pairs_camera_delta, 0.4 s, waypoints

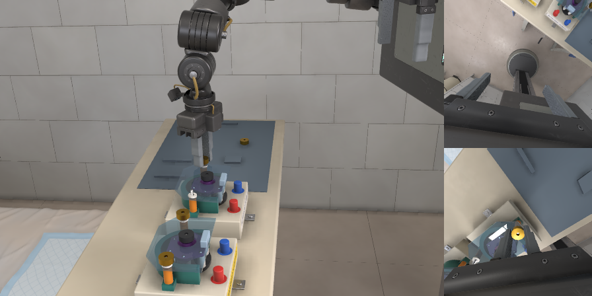R -43 23 1184, 4 91 42, 54 -37 75, 24. L 292 -169 862, 4 91 42, -18 -41 90, 110. Base. Camera 623, -4 -91 -42

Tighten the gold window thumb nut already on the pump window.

R: position x=+0 y=+0 z=+0 rotation rx=+2.3 ry=+47.9 rz=+22.1 grip=-24 | L: position x=+0 y=+0 z=+0 | base forward=+0 left=+0 turn_left=+0.0
